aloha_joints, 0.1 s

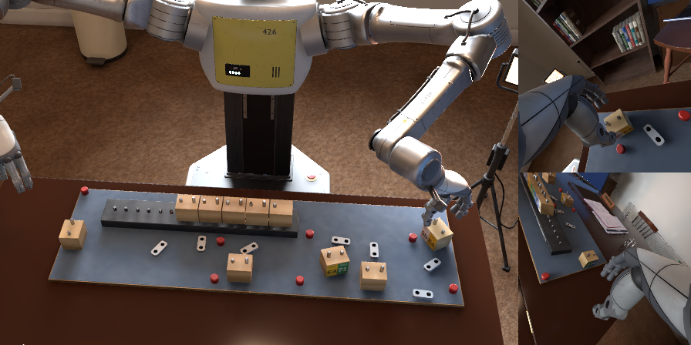R joints 111 103 -125 90 -42 48 130, 559 -499 136, 0 0 -100, 82 57 0, 60, tips 12 12 134, 26 88 136, 7 89 136, -11 44 71. L joints 109 73 -116 106 100 -101 164, 576 453 96, 0 0 -100, 49 -87 0, 60, tips 12 -13 134, 25 -89 135, 7 -89 135, -11 -44 71. Torso joints 502. Base. Camera 1442 102 1116, -69 -5 -72, -7 100 1
[1.903, 1.268, -2.017, 1.855, 1.742, -1.763, 2.866, 0.58, 0.012, -0.013, 0.134, 0.025, -0.089, 0.135, 0.007, -0.089, 0.135, -0.011, -0.044, 0.071, 1.938, 1.802, -2.178, 1.564, -0.738, 0.842, 2.266, 0.58, 0.012, 0.012, 0.134, 0.026, 0.088, 0.136, 0.007, 0.089, 0.136, -0.011, 0.044, 0.071, 0.502, 0.000, 0.000, 0.000]

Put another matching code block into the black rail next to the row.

[1.865, 1.260, -2.021, 1.863, 1.721, -1.731, 2.885, 0.57, 0.012, -0.013, 0.134, 0.025, -0.089, 0.135, 0.007, -0.089, 0.135, -0.011, -0.044, 0.071, 1.937, 1.801, -2.179, 1.563, -0.737, 0.843, 2.266, 0.58, 0.013, 0.012, 0.134, 0.025, 0.089, 0.136, 0.007, 0.089, 0.136, -0.011, 0.043, 0.070, 0.502, 0.000, 0.000, 0.000]
